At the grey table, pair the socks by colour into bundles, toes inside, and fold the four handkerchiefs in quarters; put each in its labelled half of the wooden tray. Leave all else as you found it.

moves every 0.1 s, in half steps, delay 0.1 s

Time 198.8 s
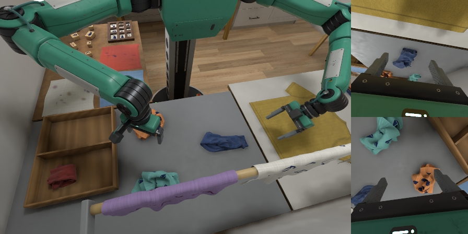C558 R479635312500600500407500536107e399568360 L611658332442581489519501402093e677587423

L430530488498504499500
L431534487e468514451
L431536487e465516452
L434538486
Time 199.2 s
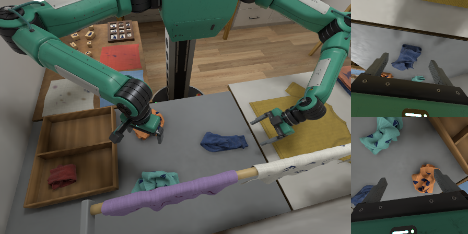C558 R479635312500600500407500536107e399568360 L596665329442581490517500401093e671591413

L439540490499500497500
L457534492
L475528497
L490524500500498500500
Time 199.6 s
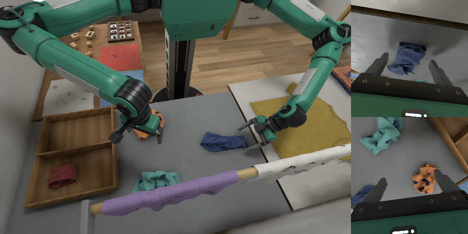C558 R479635312500600500407500536107e399568360 L585673326443582491516500401093e664595404

L496518502
L499514502500500500500
L499512502
hold
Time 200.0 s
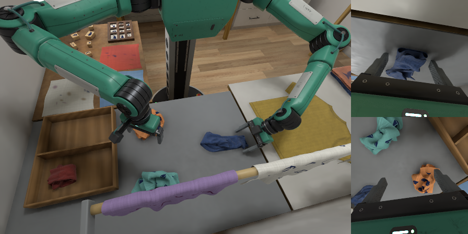C558 R479635312500600500407500536107e399568360 L583678326443582491517500401093e662598403

hold
hold
L501500503500500500488
hold
hold
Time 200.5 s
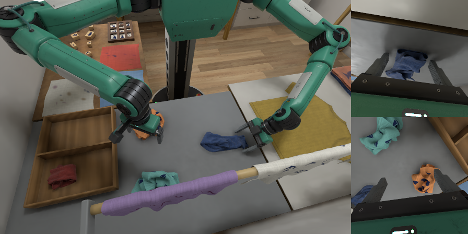C558 R479635312500600500407500536107e399568360 L583678326443582490517500401082e662598403

hold
L499500504500500500488
hold
hold
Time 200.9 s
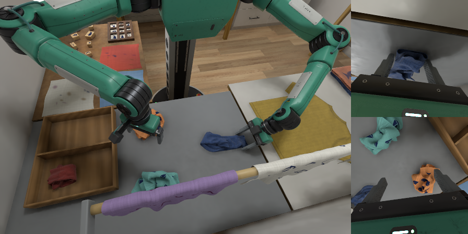C558 R479635312500600500407500536107e399568360 L583678326443582490517500401069e662598403

L499500502
hold
L499500502503500499488
hold
hold
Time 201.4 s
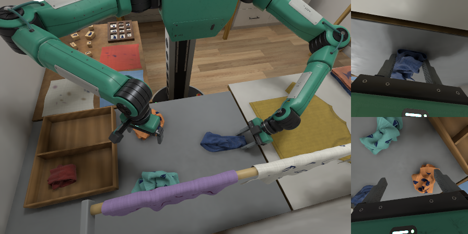C558 R479635312500600500407500536107e399568360 L583678326443582490517500402057e662598403

hold
L501500503500502500490
hold
L499500504500500500497
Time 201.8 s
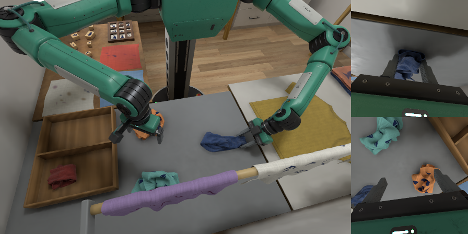C558 R479635312500600500407500536107e399568360 L583678326444582491517500401048e662598403

hold
hold
hold
L498500503502500501490
hold
